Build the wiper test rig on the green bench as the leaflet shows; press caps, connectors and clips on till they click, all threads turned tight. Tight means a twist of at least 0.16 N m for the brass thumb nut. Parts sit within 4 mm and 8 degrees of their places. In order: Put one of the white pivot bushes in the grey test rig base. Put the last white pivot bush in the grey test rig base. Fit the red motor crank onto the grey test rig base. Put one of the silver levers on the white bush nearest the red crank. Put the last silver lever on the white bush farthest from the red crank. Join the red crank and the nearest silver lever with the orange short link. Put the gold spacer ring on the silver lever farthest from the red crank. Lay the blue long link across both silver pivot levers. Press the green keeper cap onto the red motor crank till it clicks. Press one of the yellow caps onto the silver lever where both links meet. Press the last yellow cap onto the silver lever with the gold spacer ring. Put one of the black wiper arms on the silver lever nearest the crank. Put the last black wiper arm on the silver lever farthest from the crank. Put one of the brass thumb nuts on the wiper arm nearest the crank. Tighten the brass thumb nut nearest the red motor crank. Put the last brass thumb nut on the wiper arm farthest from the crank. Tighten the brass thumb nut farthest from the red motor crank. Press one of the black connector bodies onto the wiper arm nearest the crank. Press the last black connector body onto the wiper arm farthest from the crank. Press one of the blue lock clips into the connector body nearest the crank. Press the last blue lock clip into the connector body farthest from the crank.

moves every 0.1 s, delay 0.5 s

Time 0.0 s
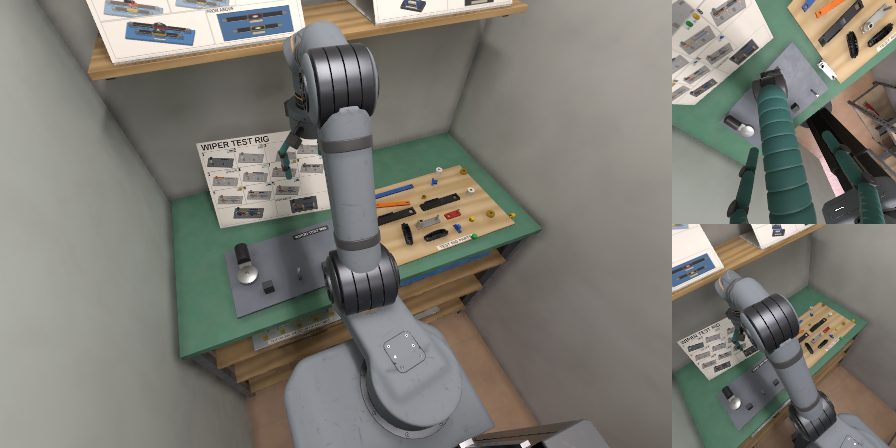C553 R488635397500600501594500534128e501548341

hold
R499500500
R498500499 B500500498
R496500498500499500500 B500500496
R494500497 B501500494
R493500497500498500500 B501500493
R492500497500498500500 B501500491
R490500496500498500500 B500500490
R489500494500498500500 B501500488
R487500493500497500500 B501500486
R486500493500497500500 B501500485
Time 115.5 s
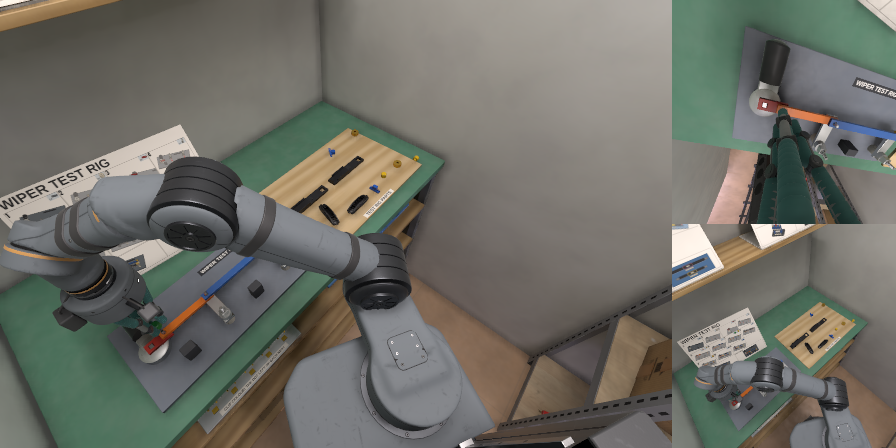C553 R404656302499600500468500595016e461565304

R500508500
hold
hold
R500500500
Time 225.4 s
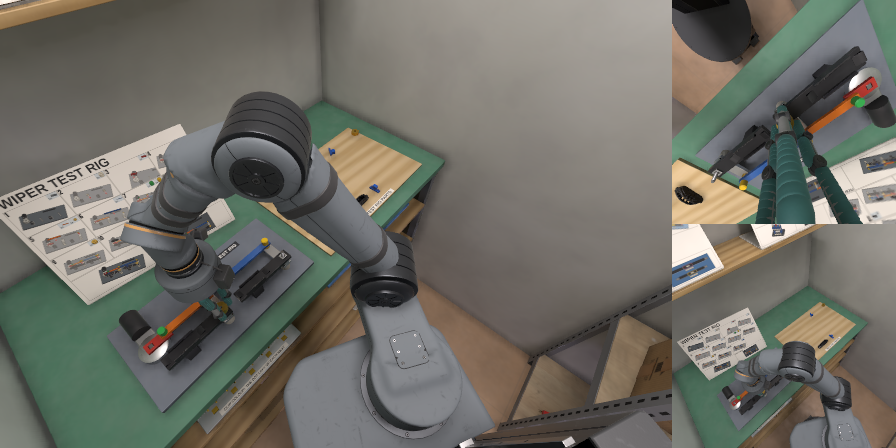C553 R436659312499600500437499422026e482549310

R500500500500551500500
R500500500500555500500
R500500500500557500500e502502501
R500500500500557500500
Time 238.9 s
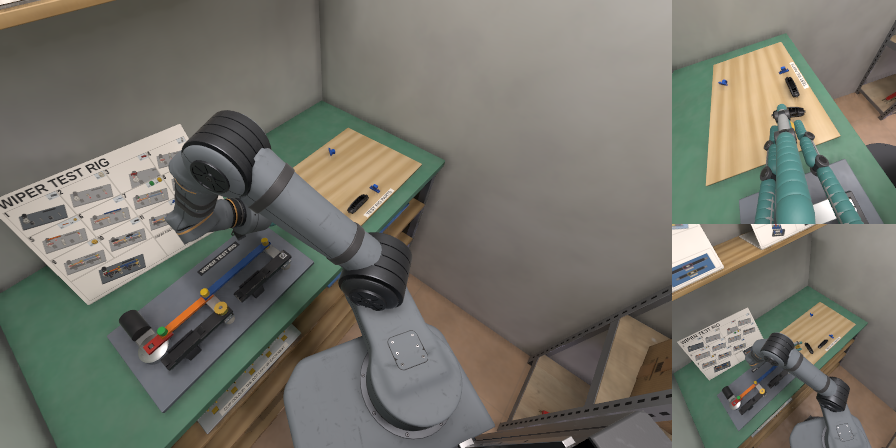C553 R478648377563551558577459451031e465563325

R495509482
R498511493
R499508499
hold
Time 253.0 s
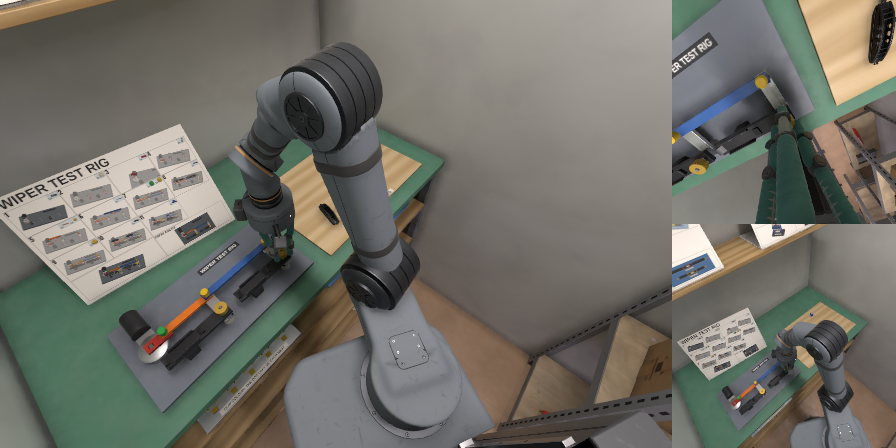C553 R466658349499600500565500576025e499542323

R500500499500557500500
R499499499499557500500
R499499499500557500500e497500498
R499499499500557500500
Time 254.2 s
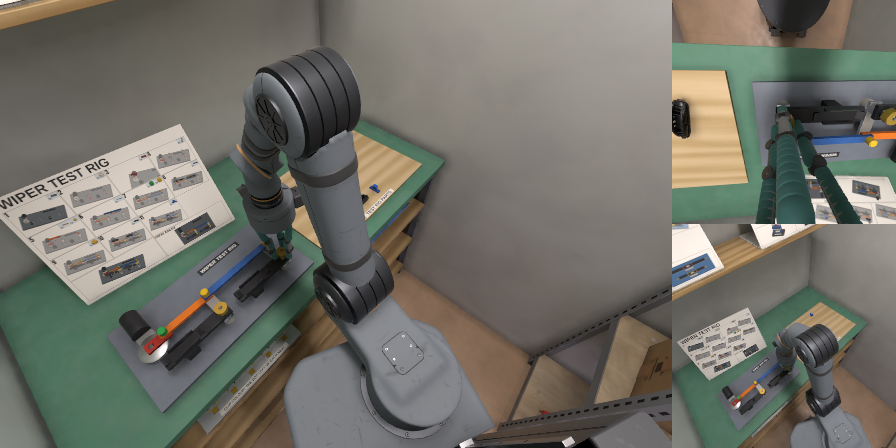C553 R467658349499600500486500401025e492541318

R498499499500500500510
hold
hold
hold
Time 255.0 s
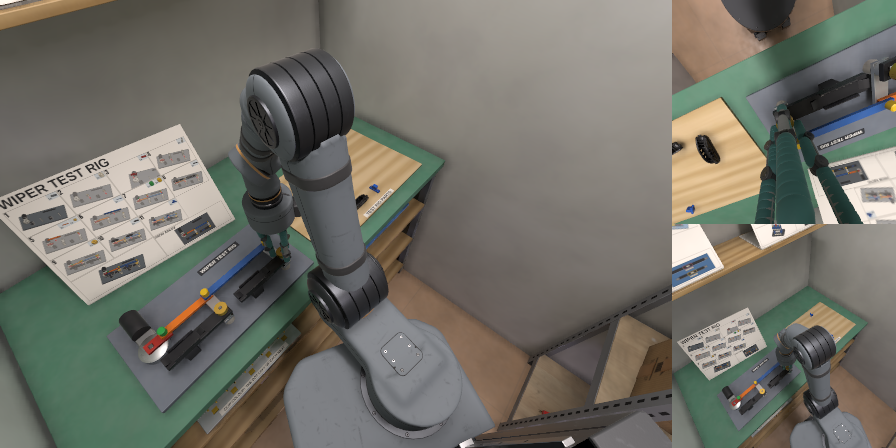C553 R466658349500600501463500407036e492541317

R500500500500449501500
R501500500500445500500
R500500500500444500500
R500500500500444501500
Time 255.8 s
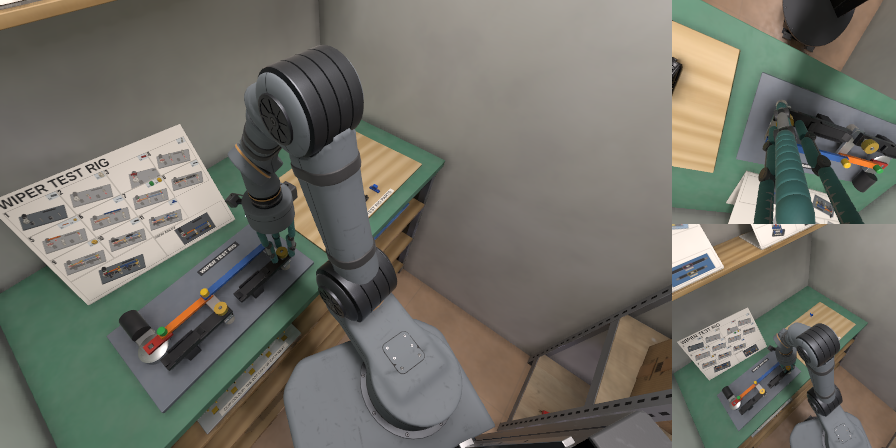C553 R466658349500600500550500414035e494541319

R500500501499444500500
R500501500499443500500
R500500500500443500500
R500500500500443501500
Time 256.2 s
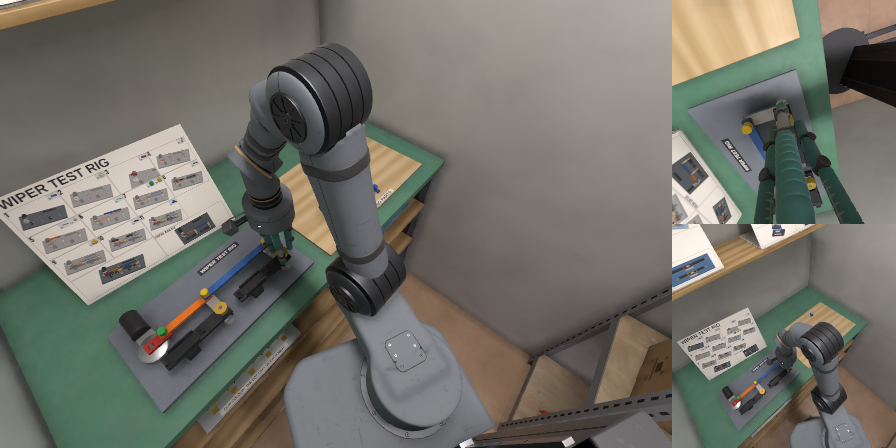C553 R466658349500600501598501482035e496542321

R500500500500443501500
R500500500500444500500
R500500500500444500500
R500500500499443500500
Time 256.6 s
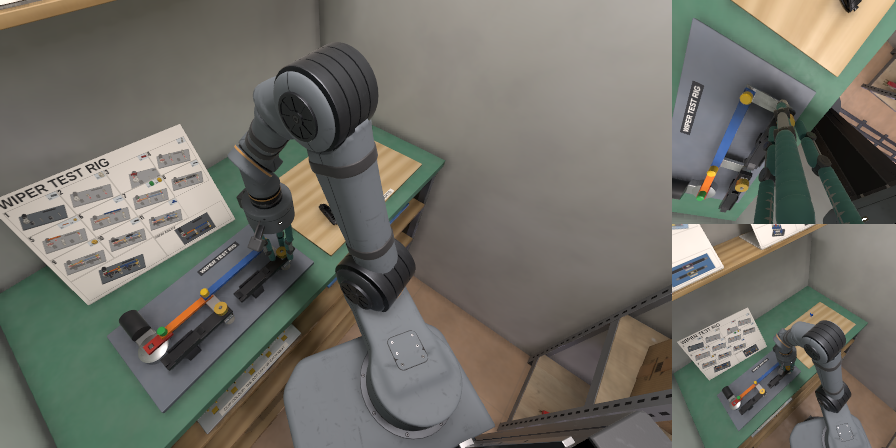C553 R466658349500600500571500571035e499542323

R500500500500444500500
R500500500500444500500
R501500500500443500500
R500500500500443500500
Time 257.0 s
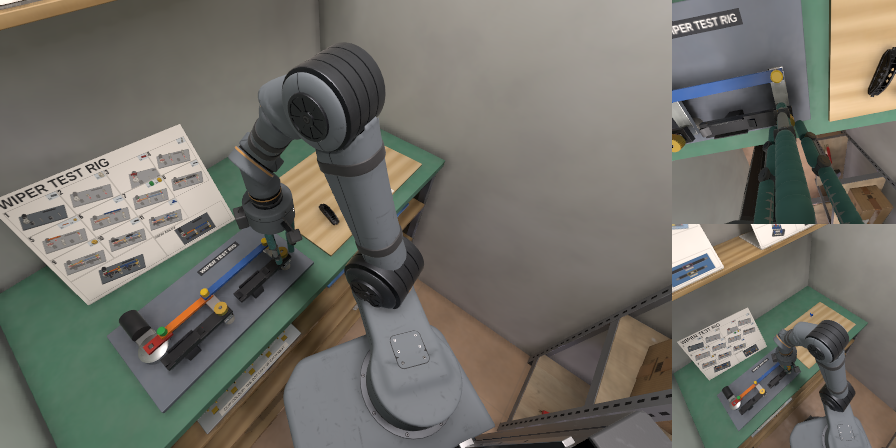C553 R466658349499600501492499600035e501543324

R500500500500445500500
R500500500500455500500
R500500500500467500500
R500500500500482500500
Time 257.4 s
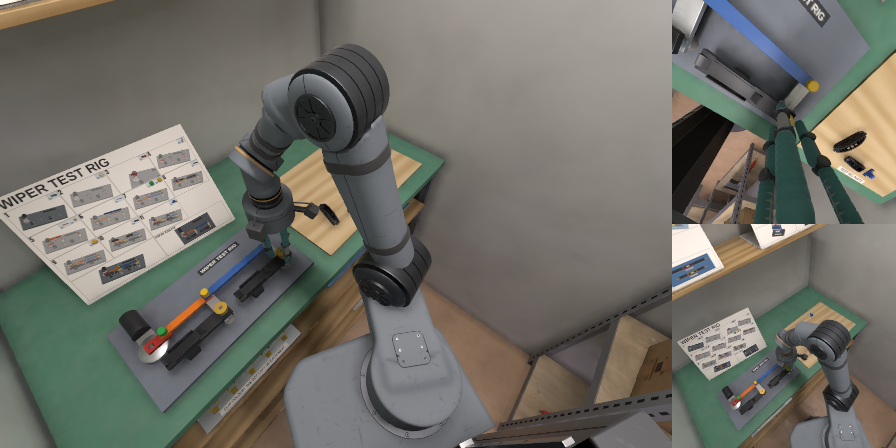C553 R466658349499600500426499568035e502543325

R500500500500494500465
hold
hold
hold
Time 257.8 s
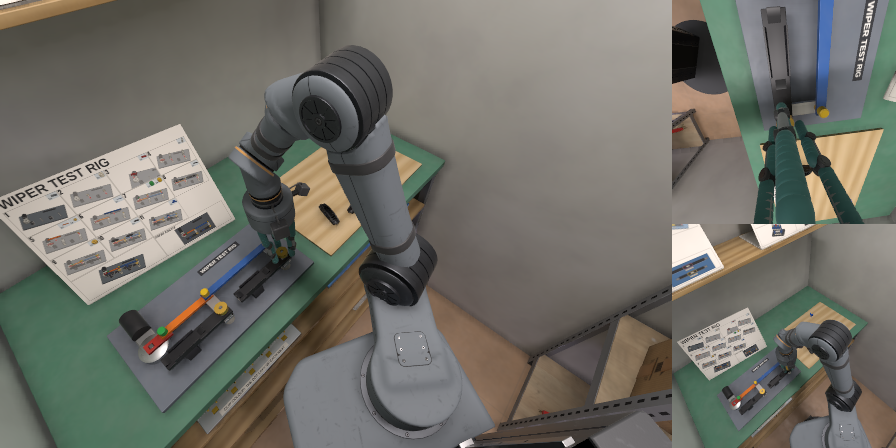C553 R466658349499600500400499495035e503544325

hold
hold
hold
hold
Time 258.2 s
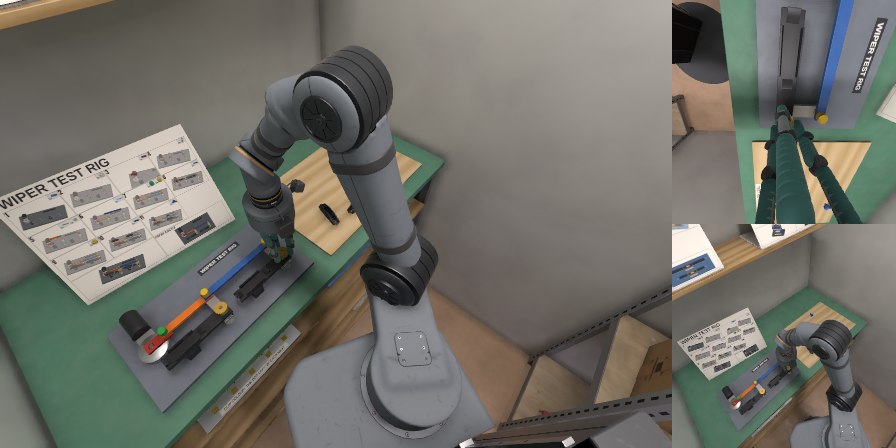C553 R466658349499600500401499489027e503544325

R500500500500503500500
R500500500500513500500
R500500500500525500500
R500500500500539500500
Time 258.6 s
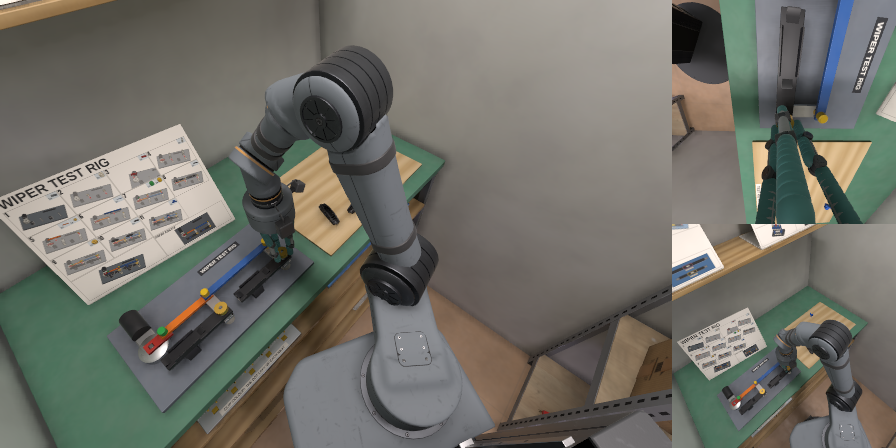C553 R466658349499600500401499489026e503544325

R500500500500550500500
R500500500500554500500
R500500500500555500500
R500500500500555500500
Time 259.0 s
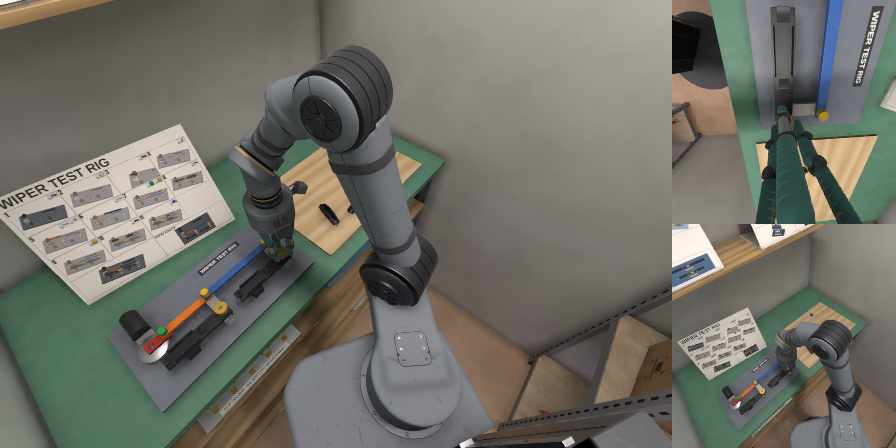C553 R466658349499600500400499509025e503544325

R500500500500555500500
R500500500500556500500
R500500499500556500500
R500500499500555500500
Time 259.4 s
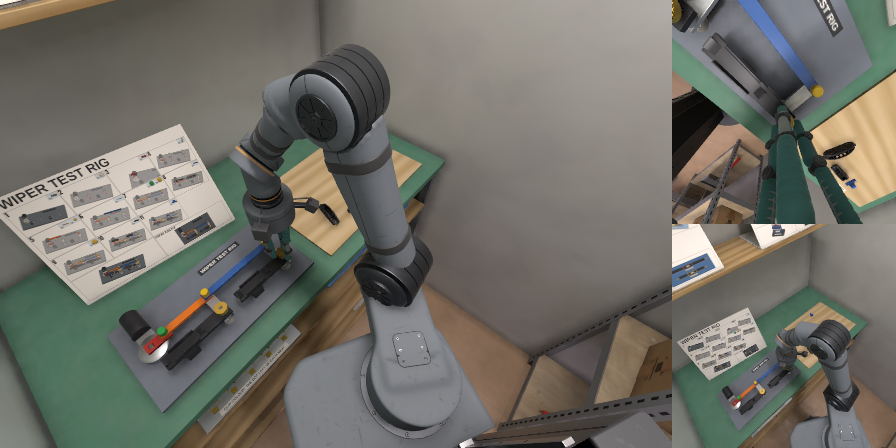C553 R466658349499600500437499578025e501543325

R500500499500555500500
R499500499500555500500
R499500499499555500500
R499500499500555500500
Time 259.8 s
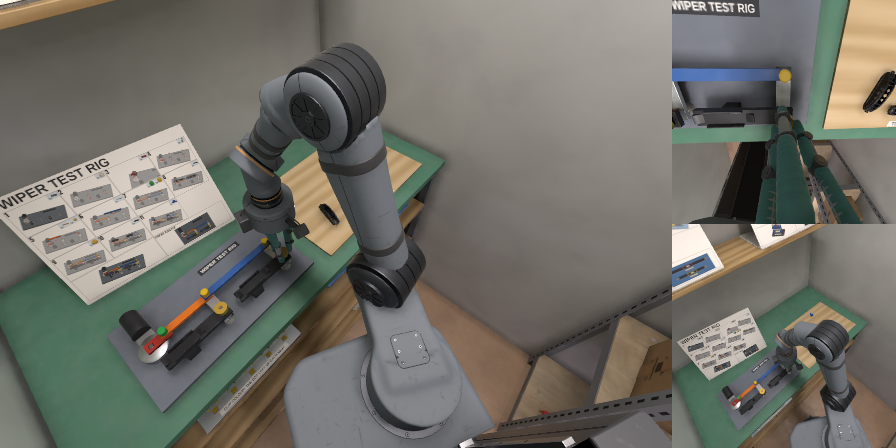C553 R467658349499600501516500599025e500543324

R499500499500555500500
R499500499499555500500
R499500499500554500500
R499500499500555500500
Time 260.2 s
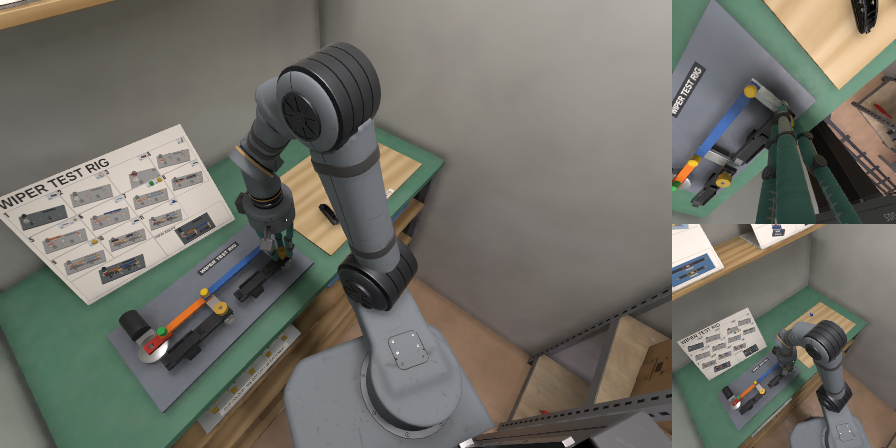C553 R467658349499600500584500554025e498542323

R499500499500555500500e497500499
R498500499500555500500
R498500500500555500500
R498500500500555500500
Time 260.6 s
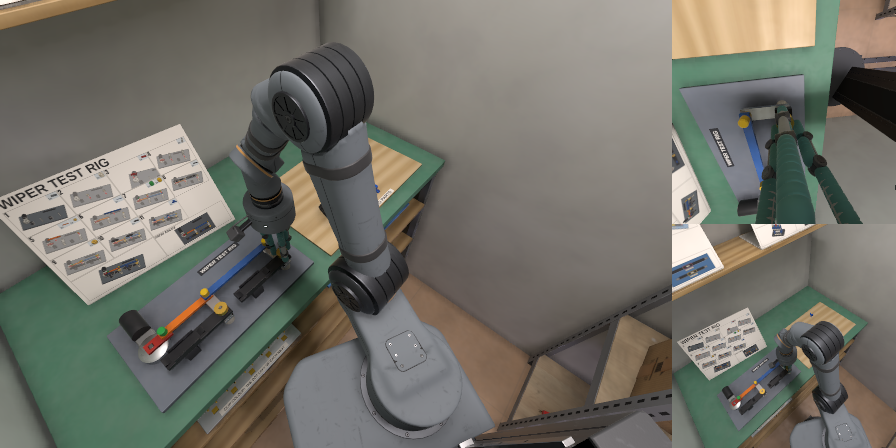C553 R467658349500600501597501474025e496542321

R498500500500555500500
R498500500500555500500
R498500500500554500500
R499500500500545500500
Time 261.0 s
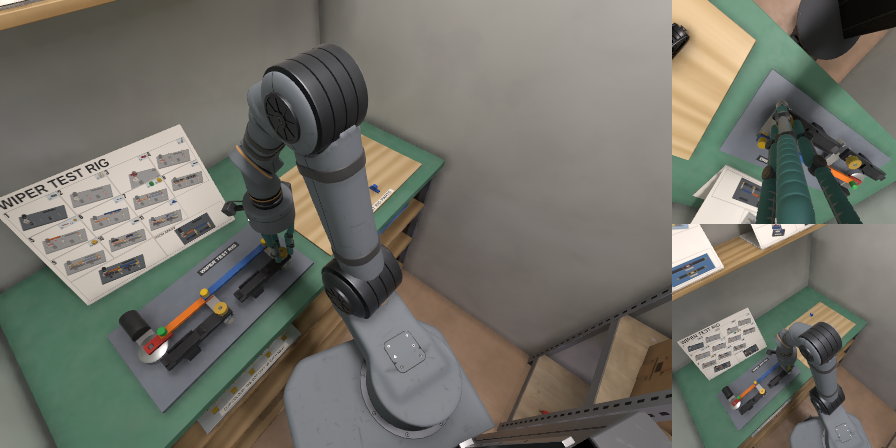C553 R467659349500600500546500411025e494541320

R499500500500533500500
R499500500500518500500
hold
hold
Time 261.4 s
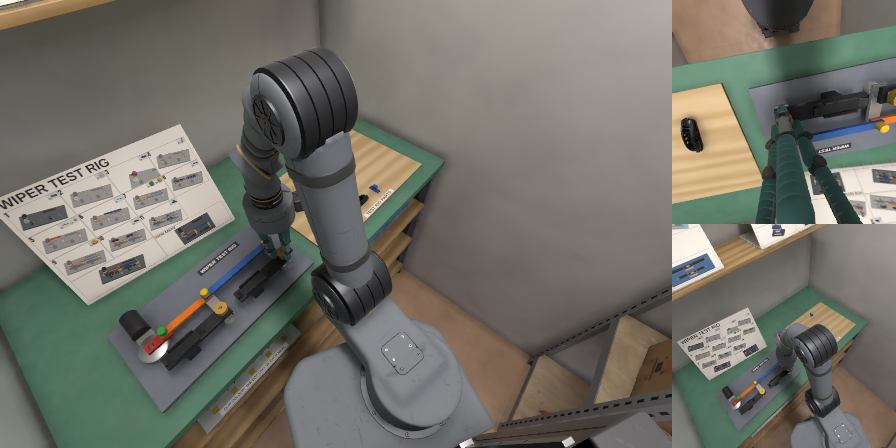C553 R467659349500600500465500406025e492541318

hold
R499500500500500500510
hold
hold
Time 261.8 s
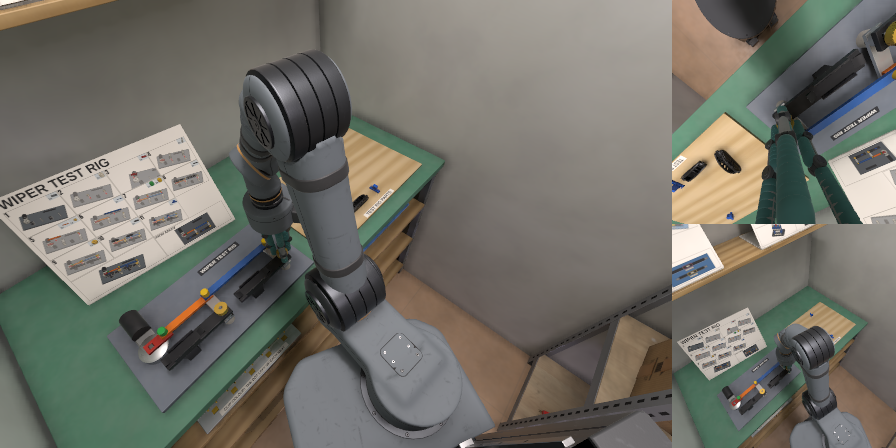C553 R467659349500600500438500422025e491541317

hold
R500500500500497500500
R500500500500487500500
R500500500500474500500
R500500500500460500500
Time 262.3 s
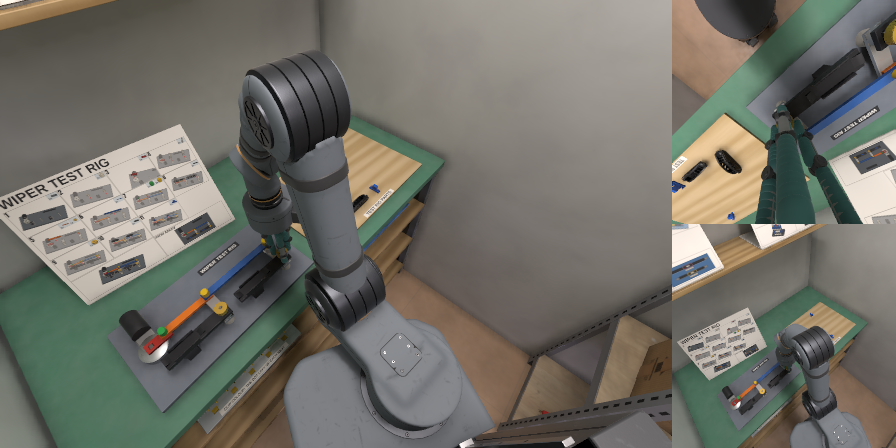C553 R466659349500600500438500422032e491541317

R500500500500451501500
R501500500500446501500
R501500500500445500500
R500500501500445500500
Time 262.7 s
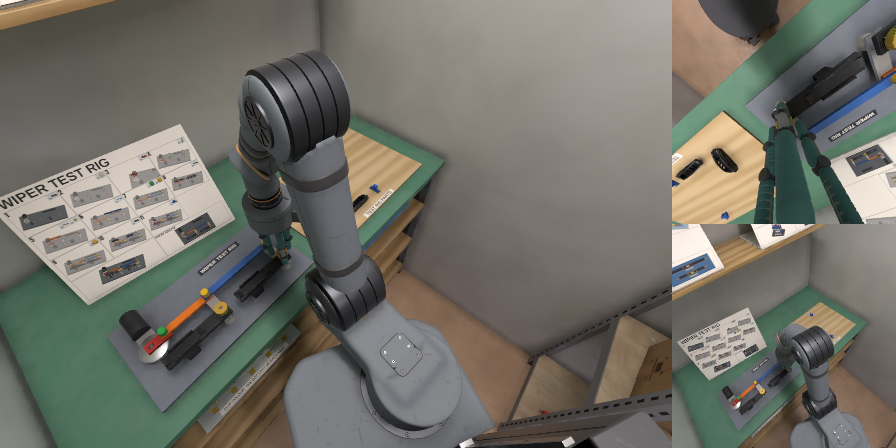C553 R466659349500600500449500414036e491541317

R500500501499445500500
R500500500499446500500
R500500500500446501500
R500500500500445501500
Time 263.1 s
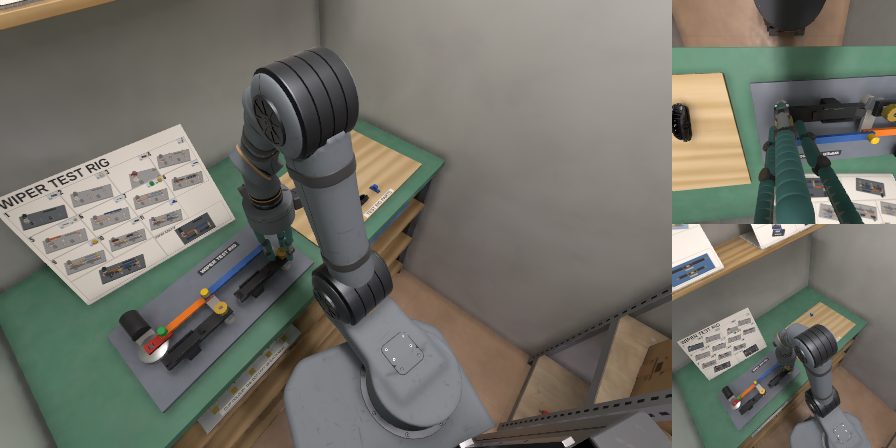C553 R467659349499600501521501402036e494541319

R500500500500445500500
R500500500500445500500
R500500500499446500500
R500500500499445500500
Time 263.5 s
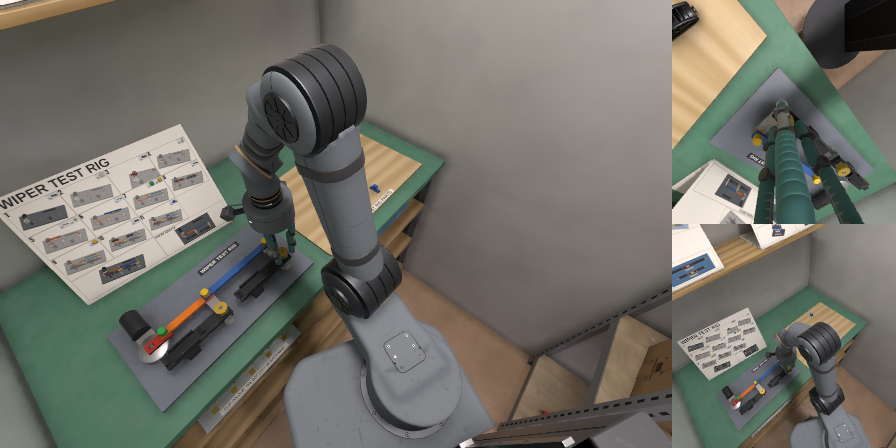C553 R466659349500600500587500450036e496542321

R500500500500445500500
R500500500500446500500
R500500500499445500500
R500500500499445500500
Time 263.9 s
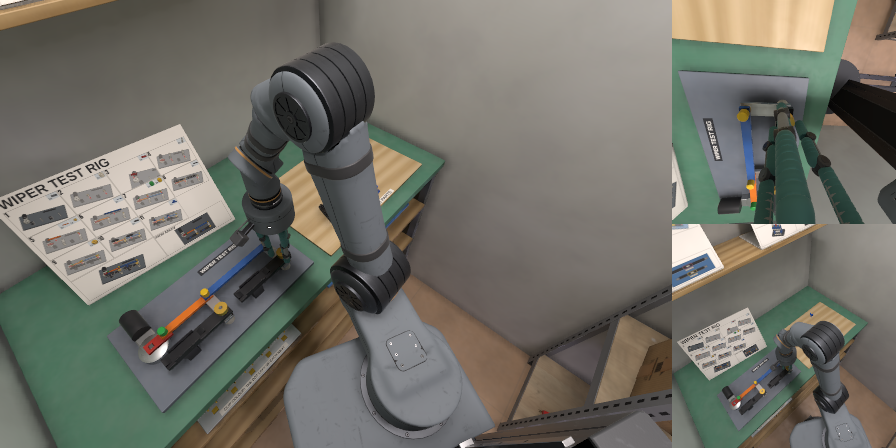C553 R467659349499600501595500531036e498542322

R500500500500445501500
R500500500500446501500
R500500500500445500500
R500500500500445500500
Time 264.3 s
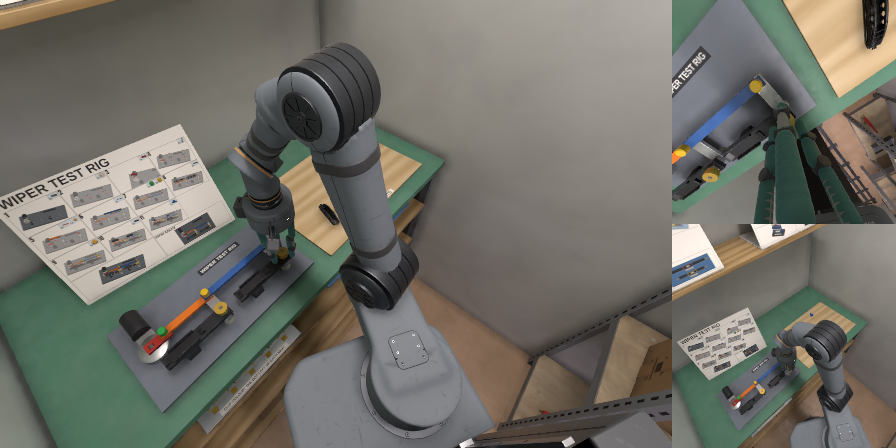C553 R466658349500600500541500591036e499543324

R500500500500446500500
R500500500500445500500
R500500500500447500500
R500500500500456500500
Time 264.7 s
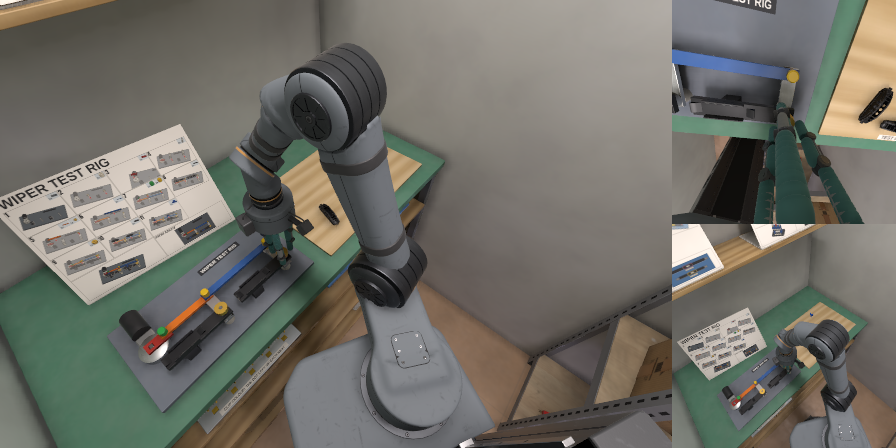C553 R466658349499600500470499595036e501543324

R500500500500468500500
R500500500500482500500
R500500501500494500465
hold
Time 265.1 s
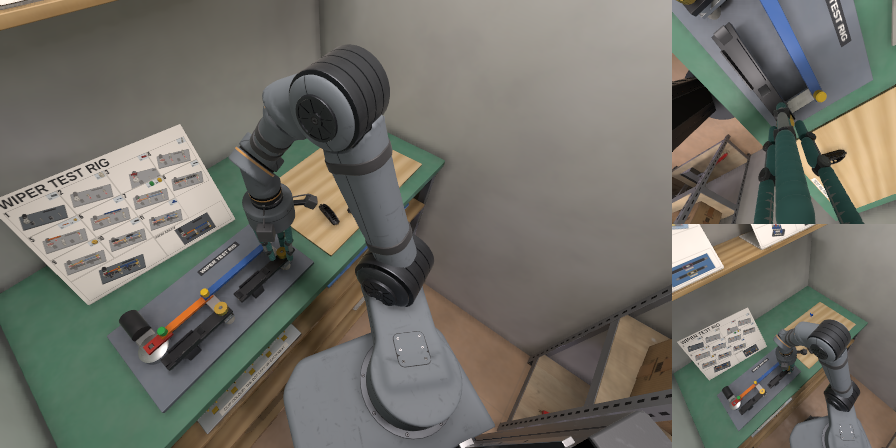C553 R466658349499600500405499532036e502544325

hold
hold
hold
R500500500
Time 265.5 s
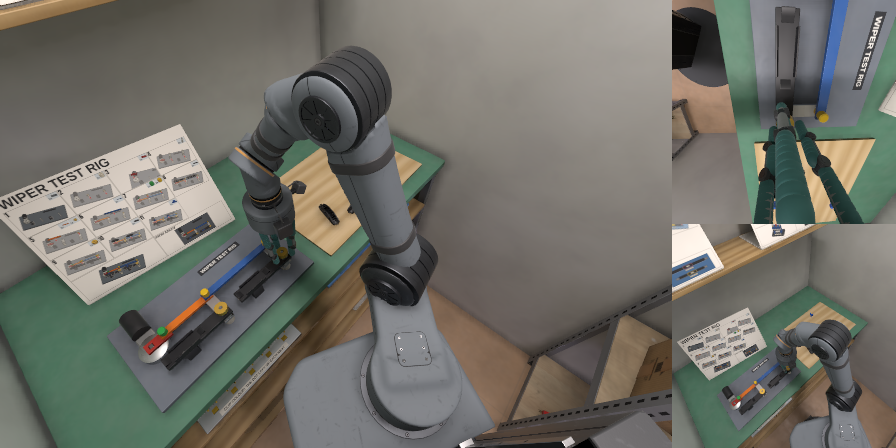C553 R466658349499600500400499492036e502544325

hold
hold
R500500500500502500500
R500500500500512500500
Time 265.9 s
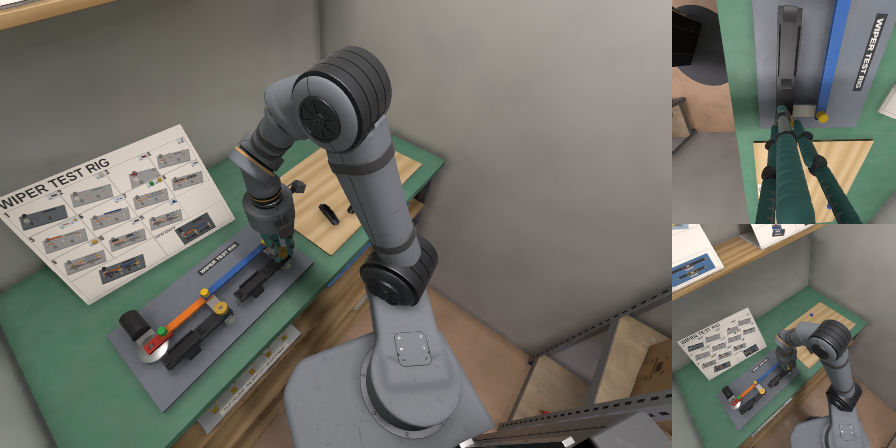C553 R466658349499600500400499492026e502544325

R500500500500525500500
R500500500500540500500
R500500500500550500500
R500500500500554500500
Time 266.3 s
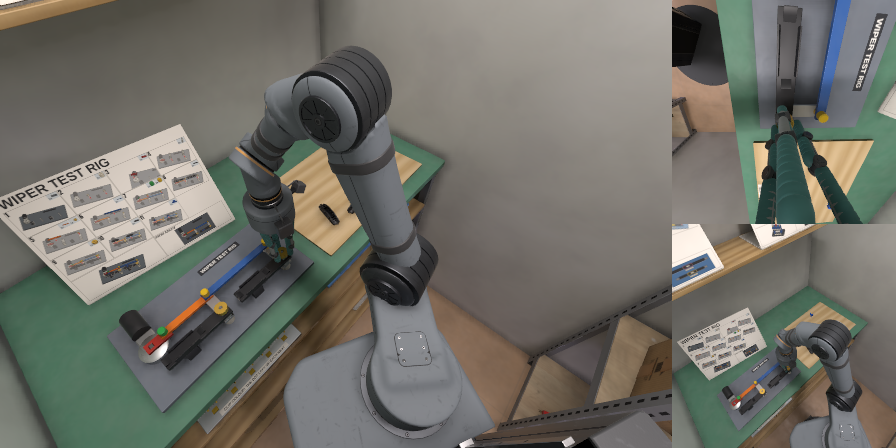C553 R466658349499600500400499492025e502544325

R500500499500555500500
R500500499500555500500
R500500499500555500500
R500500499500555500500
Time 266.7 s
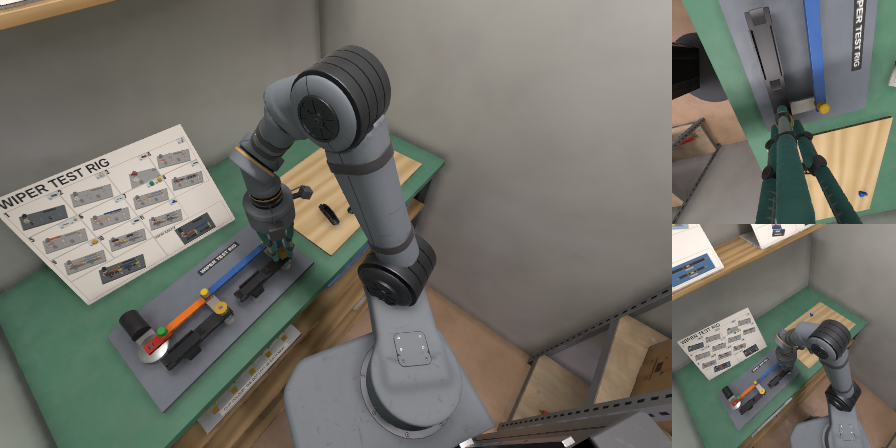C553 R466659349499600500408499538025e502544325

R499500499500555500500
R499500499500555500500
R499500499500555500500
R499500499500556500500
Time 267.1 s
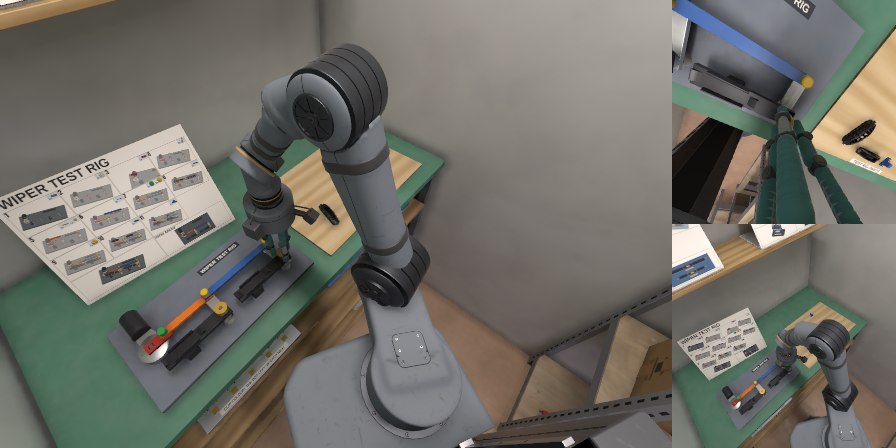C553 R467659349499600500456499590025e501543324

R499500499500556500500
R499500499500555500500
R499500499500555500500e498500499
R499500499500555500500
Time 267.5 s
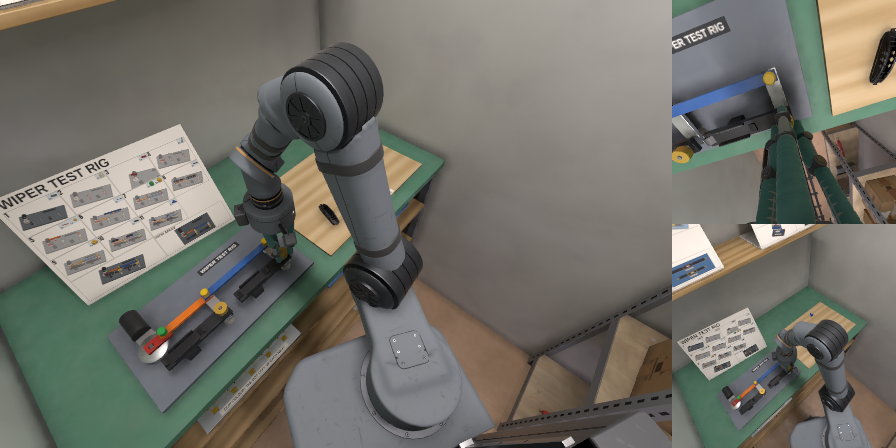C553 R467659349499600500547500588025e499543323

R499500500499555500500
R499500500500555500500
R499500500500556500500
R499500500500555500500
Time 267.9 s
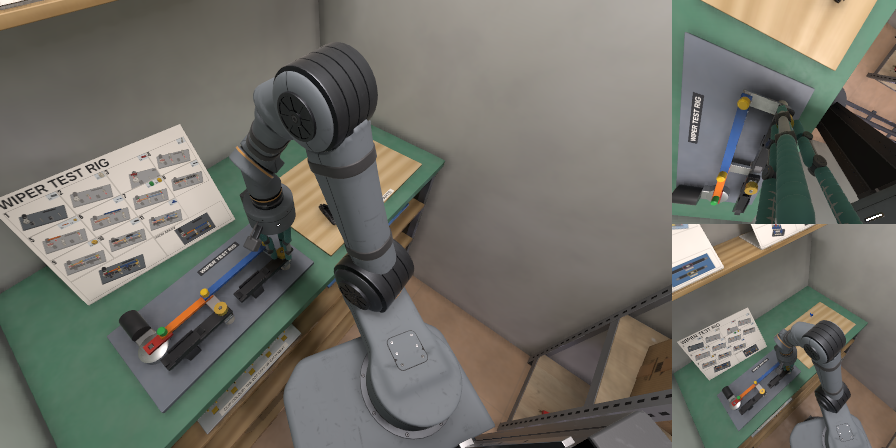C553 R467659349499600501594500534025e498542322

R499500500500554500500
R499500500500555500500
R499500500500555500500
R499500500500556500500
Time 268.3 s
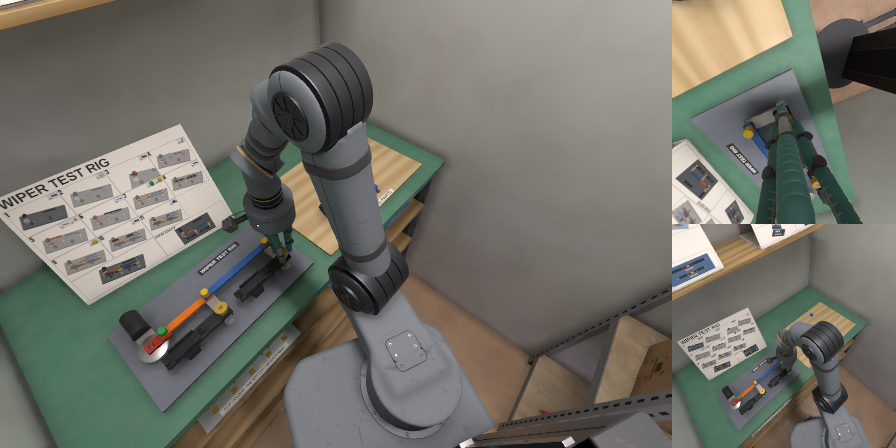C553 R467659349499600500583501444025e496542321

R499500500500553500500
R499500500500544500500
R499500500500533500500
R499500500500518500500
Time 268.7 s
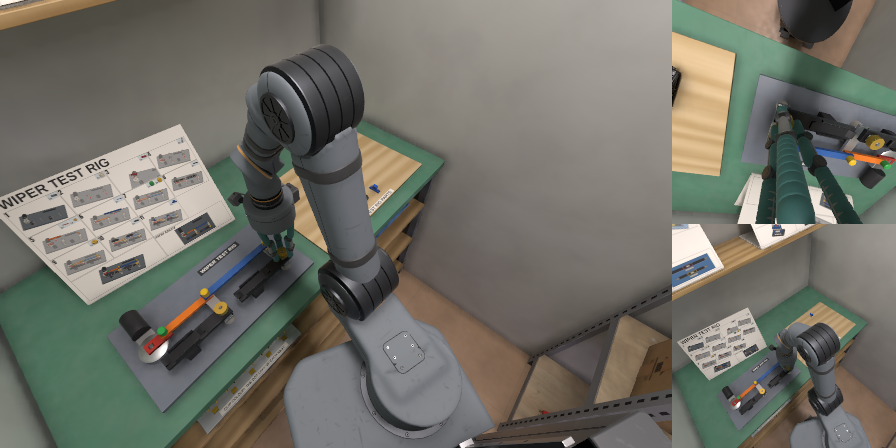C553 R467659349499600500514500401025e493541319

R499500500500506500500
hold
hold
hold
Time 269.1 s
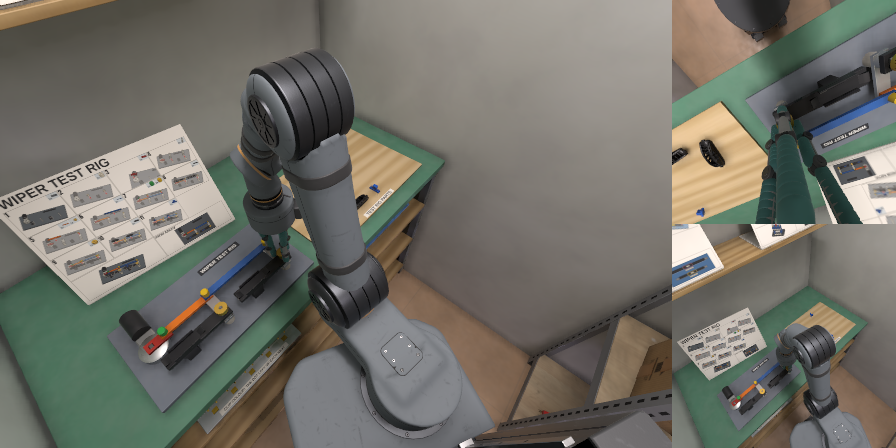C553 R467659349499600500445500416025e491541317

R499500500500499500510
hold
hold
hold
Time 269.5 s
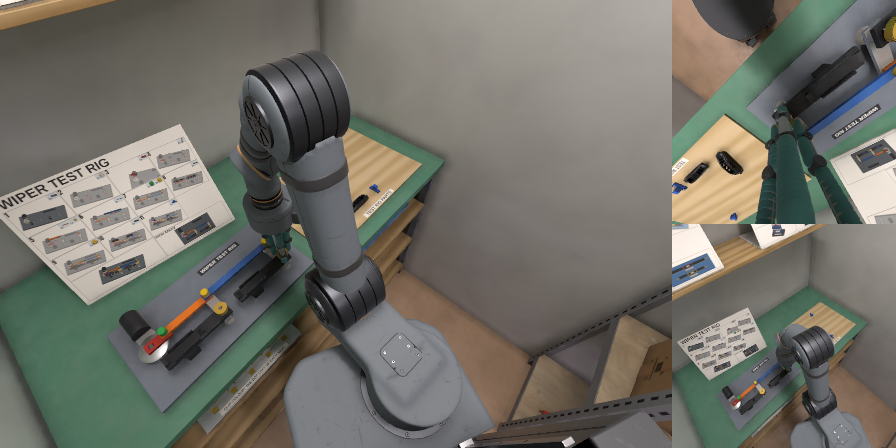C553 R467659349499600500436500423025e491541317

R500500500500498500500
R500500500500488500500
R500500500500475500500
R501500500500460500500
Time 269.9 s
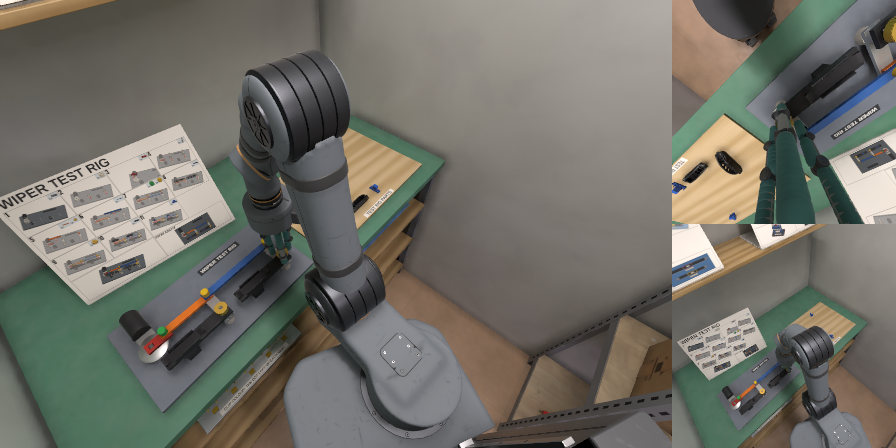C553 R466659349499600501437500423035e491541317

R501500500500450500500
R500500500500446500500
R500500500499445500500
R500500500499445500500
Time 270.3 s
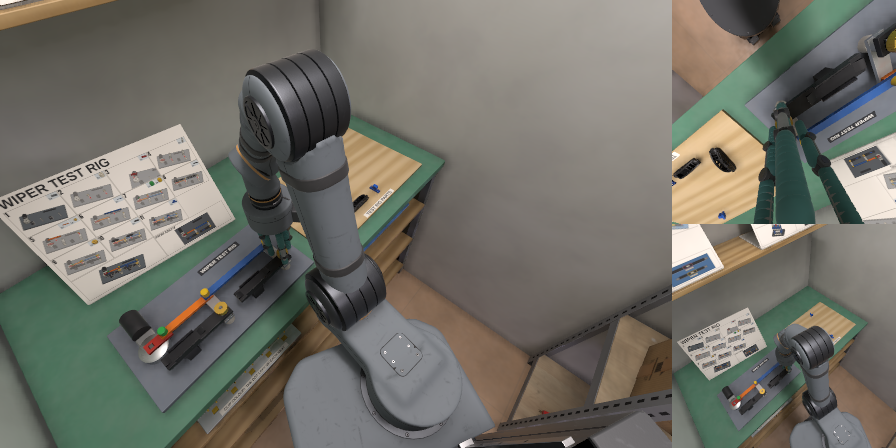C553 R466659349499600501447500415036e491541317

R500500500499446501500
R500500500500445501500
R501500500500445501500
R501500500500446500500
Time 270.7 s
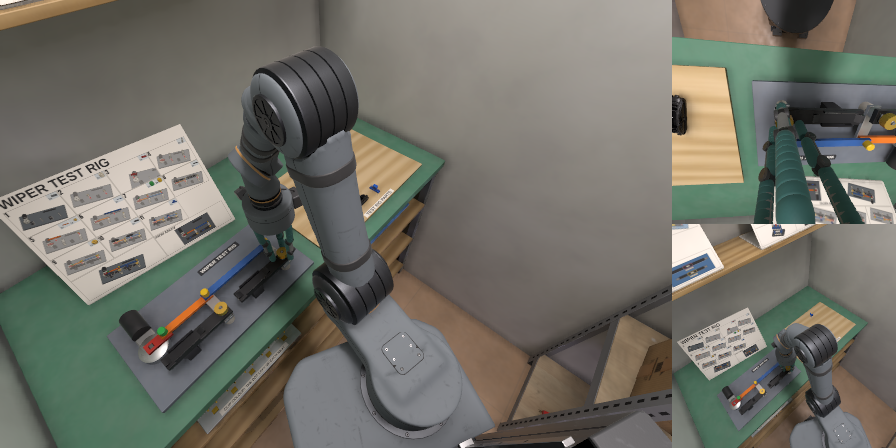C553 R466659349500600501520501402035e493541319

R500500500500445500500
R499500500499444500500
R500500500499445500500
R500500501500445500500
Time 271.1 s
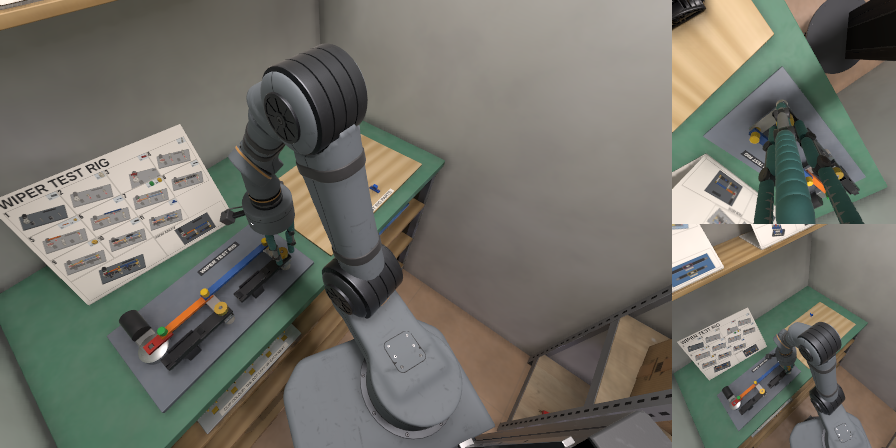C553 R467659349499600501591501458035e496542321

R500500500500445501500
R500500500499446500500
R500500500500445500500
R500500500500445500500
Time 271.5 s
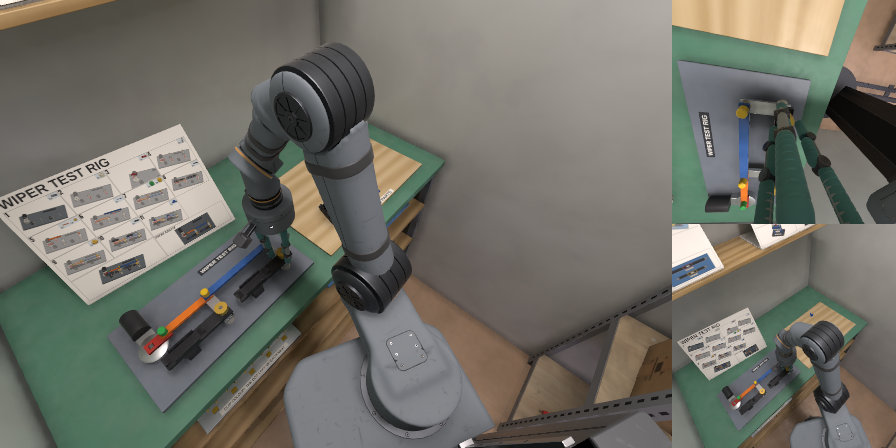C553 R466659349500600500592500540035e498542323

R500500500500445500500
R500500500499445500500
R500500500499446500500
R500500500500445500500
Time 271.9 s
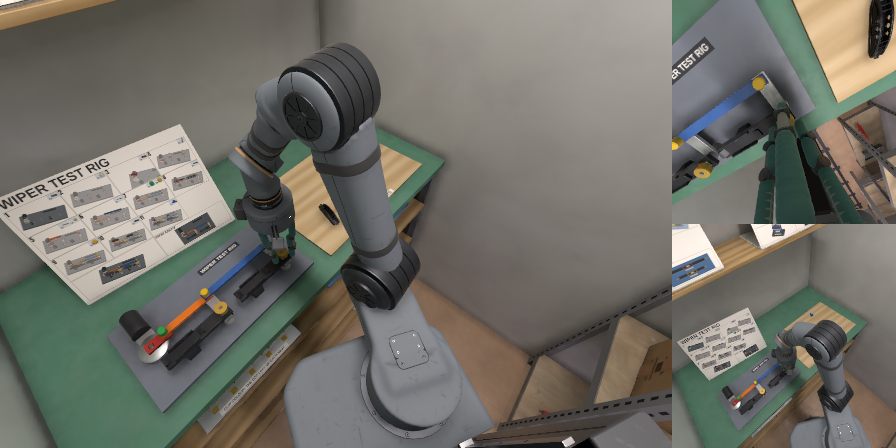C553 R466659349499600501532500595035e499543324

R501500500500445500500
R500500500500445500500
R500500500500447500500
R500500500500455500500
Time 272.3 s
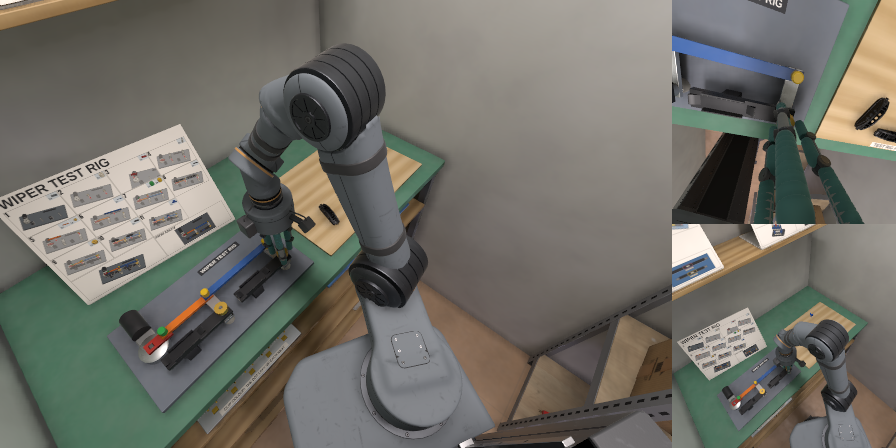C553 R466659349499600500461500592035e500543324

R500500500500467500500
R500500501500482500500
R500500501500495500465
hold
